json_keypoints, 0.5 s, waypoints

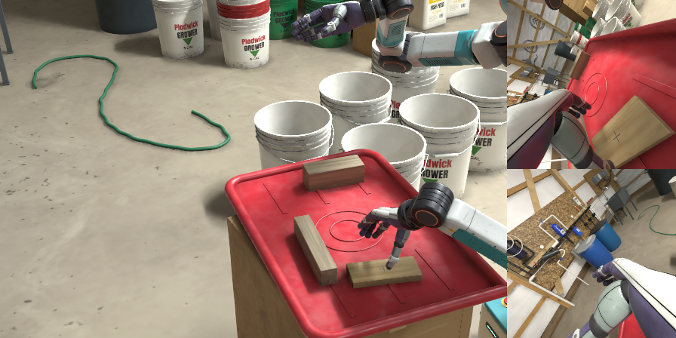R 600 -267 1075, 87 45 -19, 42 -89 -20, 93, tips 15 -10 122, 21 103 119, 4 105 123, -13 105 119, -28 101 98. L 554 112 678, 38 -4 -92, 2 100 -3, 92, tips 15 6 122, 21 -101 120, 4 -102 123, -13 -101 119, -28 -99 100. Camera 1093 1359 1716, -17 -84 -52, -97 23 -5
{"right": {"points": [495.6, -321.6, 1098.6, 576.6, -217.2, 1087.0, 623.6, -317.4, 1063.9], "thumb": [14.8, -9.7, 122.0], "index": [21.3, 103.4, 119.1], "middle": [3.9, 105.1, 122.9], "ring": [-12.6, 105.4, 119.5], "little": [-28.4, 101.5, 98.4]}, "left": {"points": [508.3, 115.9, 789.1, 555.4, 167.7, 676.6, 553.5, 55.4, 680.3], "thumb": [15.1, 6.1, 121.9], "index": [21.3, -100.7, 120.0], "middle": [4.2, -101.7, 122.6], "ring": [-12.7, -100.8, 119.3], "little": [-28.0, -99.0, 99.8]}}

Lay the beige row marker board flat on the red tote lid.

{"right": {"points": [495.7, -321.7, 1098.5, 576.7, -217.3, 1086.9, 623.7, -317.5, 1063.7]}, "left": {"points": [508.1, 135.2, 764.6, 559.8, 181.7, 651.7, 546.1, 69.8, 655.6], "thumb": [15.1, 7.0, 121.8], "index": [21.2, -101.4, 119.6], "middle": [4.2, -102.5, 122.6], "ring": [-12.7, -102.5, 119.3], "little": [-27.9, -98.7, 99.7]}}
